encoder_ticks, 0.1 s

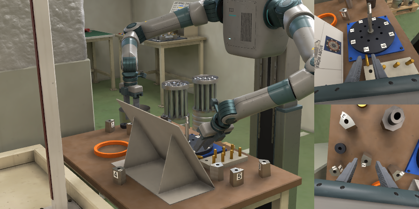R joints 68 46 -94 103 -110 75 -125, 559 -262 80, 0 0 -100, -9 100 0, 60. L joints 55 56 -88 99 -70 44 -73, 508 194 68, -5 -68 -73, -100 7 0, 32. Torso joints 884. Base. Camera 1532 1497 725, -51 -81 -28, -84 54 -3
2824,2573,984,3219,801,2899,623,60,2672,2681,1045,3171,1249,2544,1217,32,884,0,0,2048

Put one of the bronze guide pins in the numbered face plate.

2824,2574,984,3219,801,2899,623,60,2678,2680,1033,3182,1221,2529,1253,32,884,0,0,2048
